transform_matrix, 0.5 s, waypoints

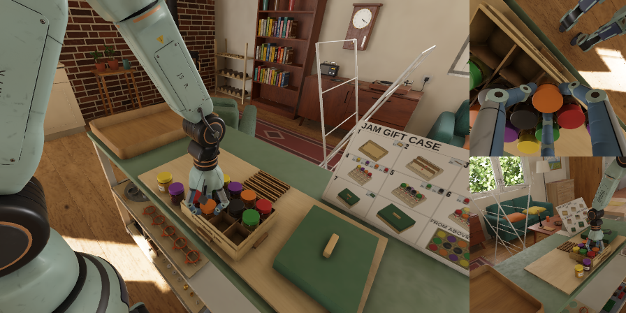R 330 -37 77, 0 -1 -100, -26 97 -1, 41, tips 0 -28 146, 24 14 145, -25 14 146. Base. Camera 60 -373 533, 62 56 -55, 68 -73 4
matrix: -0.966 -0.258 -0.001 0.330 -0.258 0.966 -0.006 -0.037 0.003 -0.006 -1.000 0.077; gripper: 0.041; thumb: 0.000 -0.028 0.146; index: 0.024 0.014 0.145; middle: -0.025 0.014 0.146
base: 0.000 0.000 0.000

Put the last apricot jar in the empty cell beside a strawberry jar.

matrix: -0.961 -0.275 -0.001 0.329 -0.275 0.961 -0.006 -0.030 0.002 -0.006 -1.000 0.103; gripper: 0.072; thumb: 0.000 -0.046 0.146; index: 0.041 0.024 0.146; middle: -0.039 0.023 0.146
